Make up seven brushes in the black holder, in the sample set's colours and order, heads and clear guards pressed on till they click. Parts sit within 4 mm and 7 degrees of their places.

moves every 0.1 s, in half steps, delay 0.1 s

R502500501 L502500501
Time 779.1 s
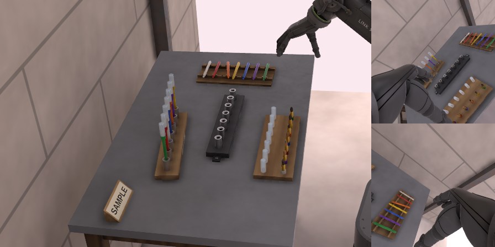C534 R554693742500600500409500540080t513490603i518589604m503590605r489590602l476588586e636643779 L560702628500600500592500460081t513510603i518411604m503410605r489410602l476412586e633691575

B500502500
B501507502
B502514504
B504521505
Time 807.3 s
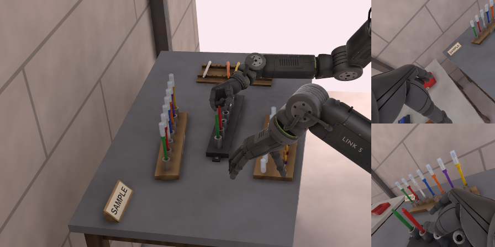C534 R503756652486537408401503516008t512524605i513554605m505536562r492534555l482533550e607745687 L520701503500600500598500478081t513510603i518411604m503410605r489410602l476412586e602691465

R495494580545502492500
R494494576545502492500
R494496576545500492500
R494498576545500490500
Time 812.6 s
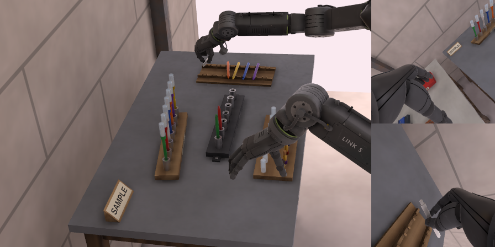C534 R495759733507595531404498526000t512531605i513548606m505537556r492534550l482534546e588716702 L520701503500600500598500478081t513510603i518411604m503410605r489410602l476412586e602691465

R516466415454504514500
R516468415455504516500
R516472413453504517500
R516476413452504515500
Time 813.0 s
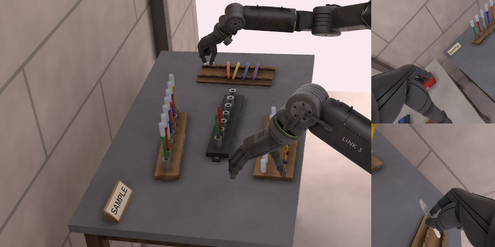C534 R497753718498600505404497529000t512531605i513548606m505537556r492534550l482534546e594718705 L520701503500600500598500478081t513510603i518411604m503410605r489410602l476412586e602691465

R515480411452504515500
R515482411454504514500
R517484410454504514500e532520502
R517484410454504514500
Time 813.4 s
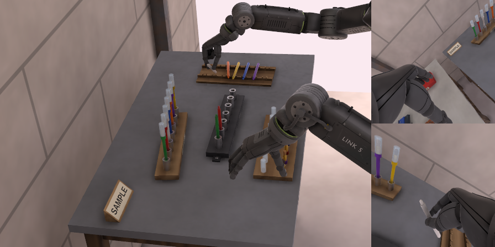C534 R499749702489597479406496533000t512531605i513548606m505537556r492534550l482534546e600722706 L520701503500600500598500478081t513510603i518411604m503410605r489410602l476412586e602691465

R517486410452504515500
R515488409453504517500
R515490409453504517500
R515494409455504516500
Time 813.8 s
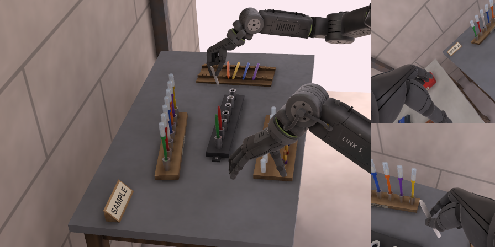C534 R501745685480586454407497536000t512531605i513548606m505537556r492534550l482534546e605726705 L520701503500600500598500478081t513510603i518411604m503410605r489410602l476412586e602691465

R517496408454502514500
R516498407454502514500
R516500407455504516500
R514504407459504515500
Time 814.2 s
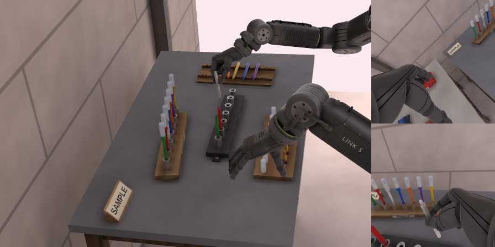C534 R503744669471569433408499538000t512531605i513548606m505537556r492534550l482534546e610733701 L520701503500600500598500478081t513510603i518411604m503410605r489410602l476412586e602691465

R514512413468502511500
R513518426479502508500
R509516450
hold
